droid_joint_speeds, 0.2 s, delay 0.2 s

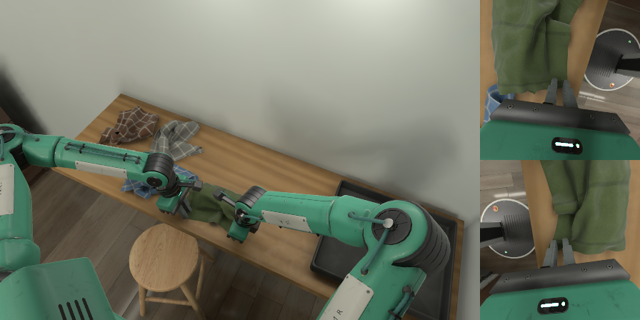R joints 118 14 -132 110 -66 36 160, 498 2 16, -1 25 -97, 100 10 2, 12. L joints 92 52 -102 121 89 -66 -17, 487 168 16, 3 -25 -97, -100 -8 -1, 12. Torso joints 580. Base. Camera 133 -191 927, 53 26 -80, 44 -90 0

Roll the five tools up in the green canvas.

[0.01, 0.04, -0.02, 0.02, -0.01, 0.00, -0.03, 0.90, 0.00, 0.06, 0.00, 0.01, 0.01, -0.01, -0.05, 0.89, 0.000, 0.000, 0.000, 0.00]
